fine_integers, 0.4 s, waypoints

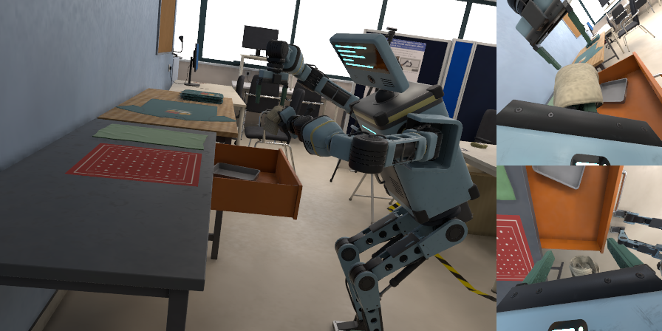R 569 -132 425, 0 2 -100, -96 -29 0, 100. L 537 -19 382, 33 -95 0, -57 -19 -80, 5. Base. Camera 762 1537 618, -8 -96 -27, -99 5 13
56891,-13168,42506,-25133,18605,193,10018,53676,-1938,38178,9744,-18431,20526,455,0,0,0

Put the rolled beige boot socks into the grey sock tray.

56930,-8223,43459,-25535,18053,61,10018,53655,-1904,38191,9726,-18456,20536,0,5,12,0
